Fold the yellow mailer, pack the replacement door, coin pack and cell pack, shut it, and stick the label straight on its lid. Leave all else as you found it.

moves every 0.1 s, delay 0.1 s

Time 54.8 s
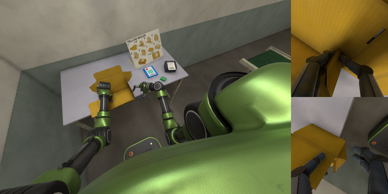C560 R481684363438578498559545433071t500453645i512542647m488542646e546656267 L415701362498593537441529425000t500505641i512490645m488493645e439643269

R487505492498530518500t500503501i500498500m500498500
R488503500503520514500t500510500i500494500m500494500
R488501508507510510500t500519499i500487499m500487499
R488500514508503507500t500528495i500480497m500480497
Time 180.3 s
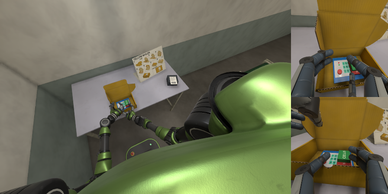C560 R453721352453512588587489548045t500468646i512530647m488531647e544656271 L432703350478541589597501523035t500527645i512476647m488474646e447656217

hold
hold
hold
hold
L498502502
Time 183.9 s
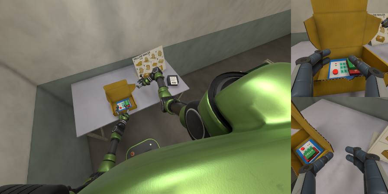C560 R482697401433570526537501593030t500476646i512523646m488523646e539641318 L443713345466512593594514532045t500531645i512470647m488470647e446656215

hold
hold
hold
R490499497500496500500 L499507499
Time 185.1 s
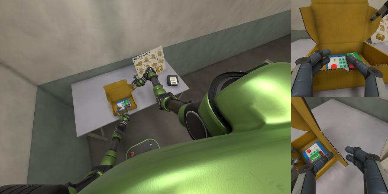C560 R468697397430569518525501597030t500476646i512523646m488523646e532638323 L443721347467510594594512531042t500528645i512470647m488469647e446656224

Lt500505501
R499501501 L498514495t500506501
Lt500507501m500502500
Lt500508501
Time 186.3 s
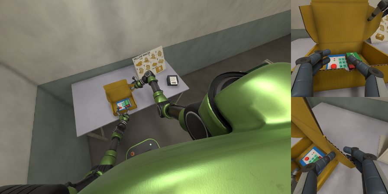C560 R465697395436568537550500587018t500483645i512517646m488519646e534647309 L443721348468512594594511531043t500530645i512470647m488469647e446656225

R497500488503538504500t500506498i500496499m500494499 Lt500511502
R496500489502540503500i500496499m500493499
R494500490501540502500t500505499i500496499m500492498 Lt500511501
R493501491501541501500t500505499i500496499m500492498
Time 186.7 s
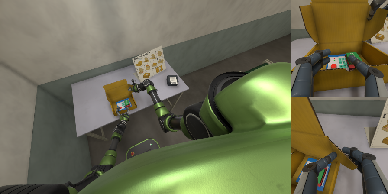C560 R465697393453566559578500563013t500486644i512514645m488517646e537653294 L443721348468512594594511531044t500531646i512470647m488470647e446656226

R492501492500541500500t500506498i500496499m500493498
R491500494498541500500
R490500495496540500500t500503499i500499500m500497499 L500516495t500510501
R490500496496539500500t500499500i500502500m500501500
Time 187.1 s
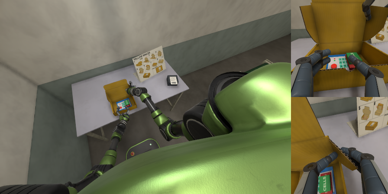C560 R464697390484567573598499522008t500487644i512510644m488516646e538655283 L443721348468511594594511531045t500531646i512470647m488470647e446656226

R489500495497530501500i500503500
R488503491499512501500t500497500i500505500m500502500 Lt500510500
R488506487501495501500t500499500i500502500m500500499
R489509483501484500500t500498500i500503500m500500499
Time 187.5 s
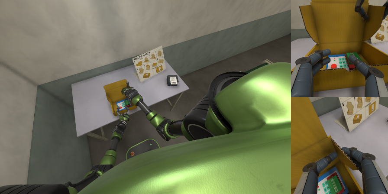C560 R461697387504569572600500494014t500486644i512513644m488521646e534654283 L443721348468512594595511531044t500531646i512470647m488470647e446656226

R488510481503478500500t500492501i500508501m500503499
R485511481505472501500t500491501i500509501m500505500 Lt500511501
R481512483506466502500t500491501i500508501m500506500
R476511489507461503500t500494501i500504501m500504500
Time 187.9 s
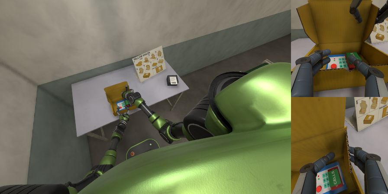C560 R455700380482565574597499524033t500477645i512529647m488527646e538655279 L443721348468512594594511531044t500531645i512470647m488470647e446656226

R472510498507459504500i500499500 Lm500501500
R469508511505460504500i500495499m500499500 Lt500511501
R472506518503467503500i500492499m500497500
R480503516501479502500i500491499
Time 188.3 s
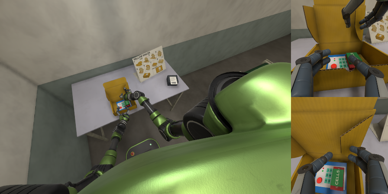C560 R446703381450559563579500562038t500474645i512531647m488528646e535654287 L443721348468511594594511531045t500531646i512470647m488470647e446656226

R498502501501492502500i500492499
R521501477504505504500i500494499
R537501454508512507500i500496500
R543502437513514511500
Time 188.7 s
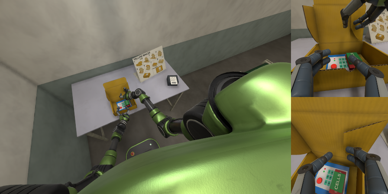C560 R449703376447555564577500564033t500474645i512522646m488526646e539655281 L443721348468512594595511531045t500531646i512470647m488470647e446656225

R537503440514512511500i500500501
R525503459i500501500
R513503482506504504500i500503500 Lt500511500
R504502496
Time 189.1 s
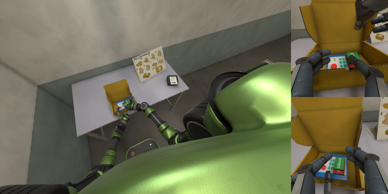C560 R458703361449542575583500556033t500474645i512523646m488526646e550656265 L443721348468511594594511531045t500532646i512470647m488470647e446656226

hold
hold
hold
hold
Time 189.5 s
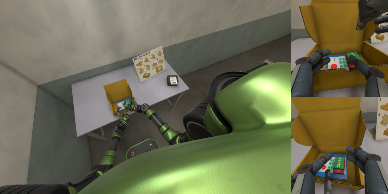C560 R459703360449540576583500555034t500474645i512525646m488526646e552656263 L443721348468512594594511531045t500532645i512470647m488470647e446656226

R496487508507491488500t500498500i500502500m500502500
R492474514514483475500t500496500i500504500m500503500
R489463519519476465500
R489461521521475461500t500496500i500504500m500504500 Lm500501499
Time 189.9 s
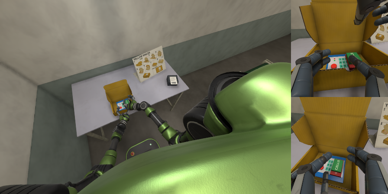C560 R456698362447541574576483563038t500472645i512527646m488527646e551656264 L443721348468511594594511531045t500532645i512470647m488470647e446656226

R490460522521475460500 L500515495
R490459522522475459500t500496500i500503500m500504500
R489459522522474459500 Lt500510501
R488458521522474460500t500496500i500504500m500503500
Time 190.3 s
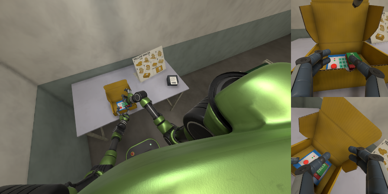C560 R452683368445547569532436570047t500467645i512531646m488532646e542656276 L443721348468512594594511531045t500532645i512470647m488470646e446656225

R488458521522474460500i500503500 Lm500500501
R488460519520475462500
R491471514514482472500
R495484508 Lt500510501
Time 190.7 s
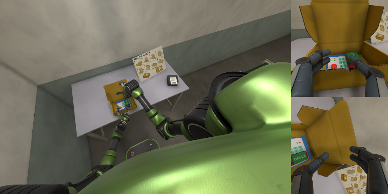C560 R449672373447553566488418556051t500465645i512534646m488533646e533654285 L443721348468512594594511531046t500532645i512470647m488470647e446656225

R498495504
hold
Lt500509501
R500501502500500500500
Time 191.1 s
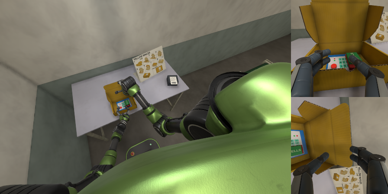C560 R448669374448555566478417552051t500465645i512534646m488533646e529653288 L443721348468512594594511531046t500532646i512470647m488469647e446656225

R497500509
R491499522498500499500
R486498534496500498500 Lt500509501
R483499541494500497500
R485503537494500497500t500502500i500499500m500499500
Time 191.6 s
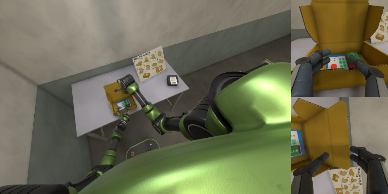C560 R445668381449557564477419554051t500465645i512534646m488533646e523650296 L443721348468511594594511531046t500532646i512470647m488469647e446656226

R490508525493500497500t500509498i500494499m500494499
R496514512493500498500t500505500i500495500m500496500
R499517504493500498500t500503500i500497500m500498500 Lt500508501
R501516500494500498500t500510498i500491499m500492499
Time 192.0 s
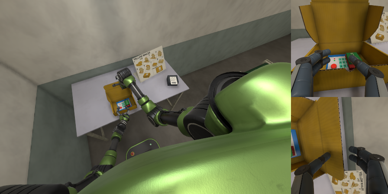C560 R442671388451563560474424559042t500471645i512530646m488529646e519646302 L443721348468512594595511531045t500532646i512470647m488469647e446656225

R502514497495500497500t500501500i500499500m500500501
R502511495495500498500t500509498i500493499m500493499 Lt500508500
R502509493495500498500t500518494i500485496m500485496 Lm500502500
R503507492495500498500t500520493i500484496m500483496
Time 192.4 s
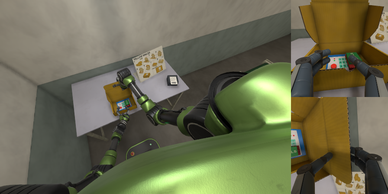C560 R443675386453568556472428564031t500477644i512525646m488525646e518646303 L443721348468512594595511531045t500531646i512470647m488469647e446656225

R503506491495500498500t500497503i500501502m500501502
R503505491495499498500t500491505i500505503m500506503
R503506491495499498500t500497503i500500501m500502501
R503506491496500498500t500514494i500487496m500488496 Lt500509501
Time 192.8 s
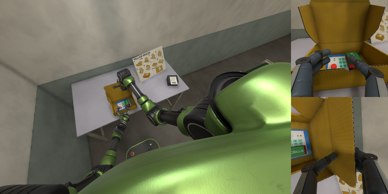C560 R443677383454571553471432567019t500483644i512519646m488519646e518646303 L443721348468512594594511531045t500531645i512470647m488469647e446656225

R504507490496500498500t500525487i500479491m500479492
R505507489496500499500t500518491i500485494m500485495 Lm500502499
R506507488496500499500t500513494i500485494m500489496
R505507489497500499500t500513493i500485493m500489495 Lt500509500
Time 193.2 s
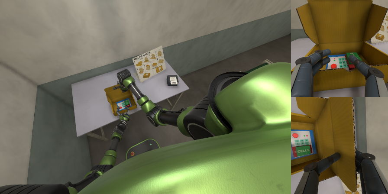C560 R445679379455575549469436570000t500495639i512511643m488509642e519647301 L443721348468512594594511531045t500531646i512470647m488470646e446656225

Rt500515493i500481492m500485494
R502506497505500502500i500480492m500484493
R501507500515500506500 Lm500501500
R500508502523500510500i500480491m500483492
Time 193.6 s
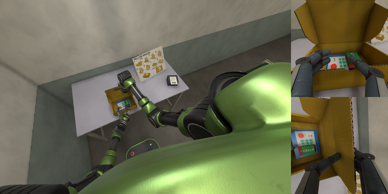C560 R446679377455574550470435570000t500496639i512511644m488509643e521648298 L443721348468511594594511531044t500531645i512470647m488470646e446656226

R498509506528500512500t500515493i500479490m500482492
R496509512529500512500t500514493i500478489
R493510518529500512500 Lt500510501m500501501
R492511521529500512500i500476488m500480490 L499515496
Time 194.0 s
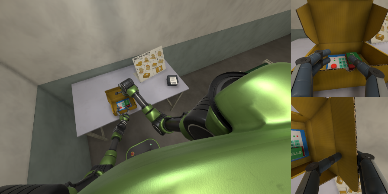C560 R445680379448554566479417551000t500497639i512512645m488510644e528652290 L443721348468511594594511531044t500531645i512470647m488470646e446656226

R493513519531499512500
R495514514532500513500 Lm500501500
R497515509533500513500 Lt500509501
R498515506533500514500
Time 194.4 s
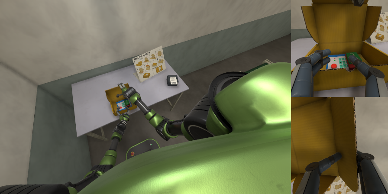C560 R443681384443522579491403521000t500496639i512512645m488510644e533654283 L443721348468511594594511531045t500532645i512470647m488470647e446656226

R499514506532500513500
R499513505528499511500t500512494i500478489m500482491
R499511502518499508500t500511495i500480489m500483491 Lt500508501
R500509500508499504500t500508497i500484492m500486493
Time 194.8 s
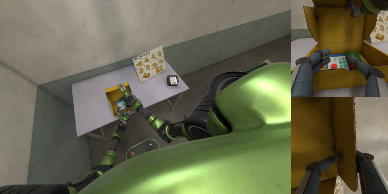C560 R442684386443482580507402483000t500496640i512511645m488509644e535655281 L443721348468511594594511531046t500532646i512470647m488470647e446656226

R500508498502500501500t500503500i500488494m500490495
R500508498499501500500t500501500i500493497m500494497 Lt500508501
R501509498498502499500t500500499i500498499m500498499
R501510498t500499500i500501500m500500499
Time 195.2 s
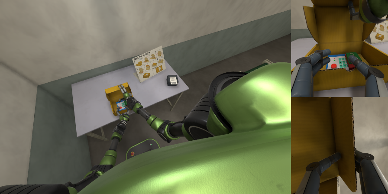C560 R442685385444477580510403479000t500496640i512512645m488510644e534655281 L443721348468512594594511531045t500532646i512470647m488470647e446656226

R501511498497501498500t500497500i500501500m500501500
R501511498496501498500t500498500i500498499m500498499
R501512497495501498500t500497500i500498499m500497499
R501513497495500497500t500492502i500501499m500501499
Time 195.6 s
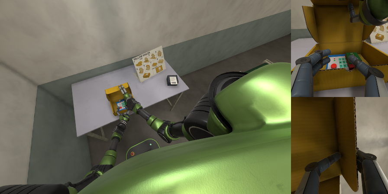C560 R442687384445480581509402482006t500494640i512519647m488517646e535655281 L443721348468511594595511531045t500532646i512470647m488470647e446656226

R502514496494500497500t500486504i500504499m500504499
R502514497493500497500t500487504m500503499
R502514497492500496500t500486503i500503498m500504499
R502515497491500496500t500489502i500502499m500503499 Lt500508500m500501499
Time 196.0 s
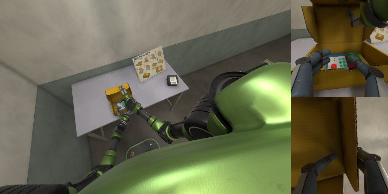C560 R443690383445487582506401488030t500481644i512529647m488528647e536655279 L443721348468511594595511531045t500532646i512470647m488470647e446656226

R502516497490500495500t500491501i500501498m500502499
R501517497489500495500t500491501i500500499m500501499
R501520498487500494500m500498499 Lm500501500
R500524500485500493500t500495500
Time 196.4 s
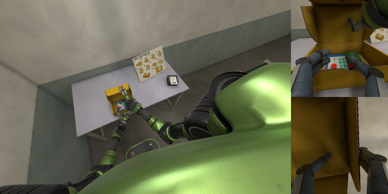C560 R444693381445496583502400497049t500471645i512538646m488538646e536655279 L443721348468511594594511531044t500531645i512470647m488470646e446656226

R498530505483499492500i500493499m500492499
R496532509483499492500i500491499m500489499
R496527509487499494500i500489499m500486499
R500514502i500490499m500486499
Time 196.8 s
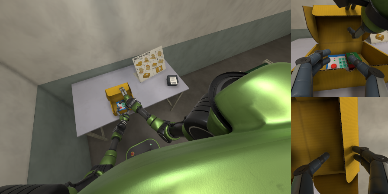C560 R443700382445513582495401513056t500466645i512538646m488542646e534655282 L443721348468511594594511531045t500531645i512470647m488470646e446656226

R508498484498500499500i500495500m500487499 Lm500501501
R516486467i500500501m500488500
R521480454497500499500i500503501
R523477449494500497500i500503501 Lm500501500
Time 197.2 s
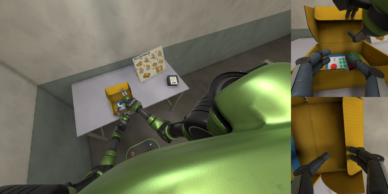C560 R446701376445519581492402518047t500466645i512530646m488530646e540656276 L443721348468512594595511531045t500531645i512470647m488469647e446656225

R524477447491500496500m500496500
R522477452487503499500t500502500i500499500m500499500 Lt500509501
R517475467478513510500i500499500m500501500
R511471482470523522500t500501500i500499500
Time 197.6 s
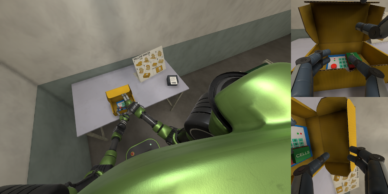C560 R454694359447529580490405529045t500467645i512532646m488526646e550656267 L443721348468511594594511531045t500532645i512470647m488469647e446656226

R507469494464531530500t500504500i500496500m500498500 Lt500508501
R506469499461534533500t500504500i500496500m500500501
R506469500460535534500t500506499i500495499m500495499
R503469503461535533500t500500501i500499500m500499500
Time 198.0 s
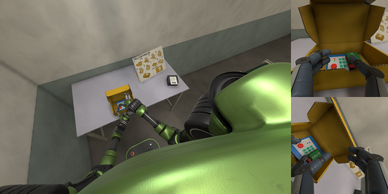C560 R456685356460544580526421556041t500470645i512529646m488526646e550656267 L443721348468511594594511531045t500532646i512470647m488469647e446656226

R494472511462534531500t500502500i500498500m500497500
R481477523464532527500t500508498i500494499m500494499
R465487537470527520500t500503500i500497500m500500501 Lm500502499
R452495548476521513500t500505499i500496499m500497499
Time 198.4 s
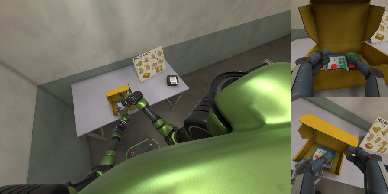C560 R456676358470565570570465562034t500473645i512526646m488523646e544656272 L443721348468511594594511531045t500532646i512470647m488469647e446656226

R443500554480517508500t500498501i500501501m500502501
R440501557481515506500t500501500i500500501m500499500 Lm500501500
R440501557482514506500t500499501i500501501m500501501
R446501552484512505500t500501500i500499500m500498500
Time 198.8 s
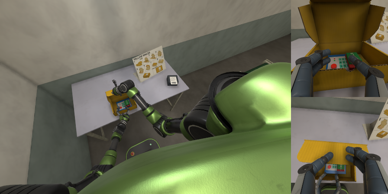C560 R437675375477580556587491548030t500476645i512524647m488522646e521649296 L443721348468512594595511531045t500532646i512470647m488470646e446656225

R463501536489508504500t500500501m500501500
R481501520
hold
hold
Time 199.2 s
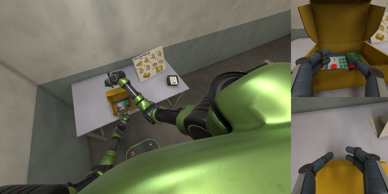C560 R425675385479585548591500541030t500476646i512524646m488523647e513642305 L443721348468512594595511531045t500532646i512470647m488470646e446656225

hold
hold
Lm500500501
Lt500507501
R501502503
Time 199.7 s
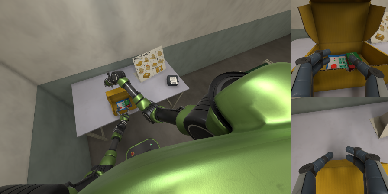C560 R425675386478585548591500541030t500476646i512524646m488523647e512642305 L443721348468512594595511531045t500532646i512470647m488469647e446656225

R501503504 Lm500501500
hold
hold
hold
Lm500502499
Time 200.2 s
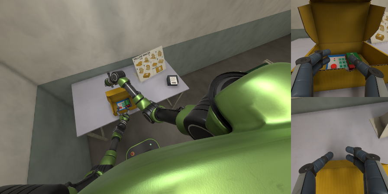C560 R425676386478585548591500541030t500476646i512524646m488523647e512642306 L443721348468512594595511531045t500531646i512470647m488469647e446656225

hold
R500504503498501499500
R498513508493500497500
R498523509488500495500 Lt500508500
R501531502
R506532489
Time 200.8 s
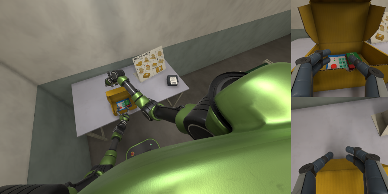C560 R425680388481589542591500541030t500476646i512524646m488523647e510640309 L443721348468512594595511531045t500531646i512470647m488470646e446656225

R512526473498500499500
R517519462
R519519457
R520524458
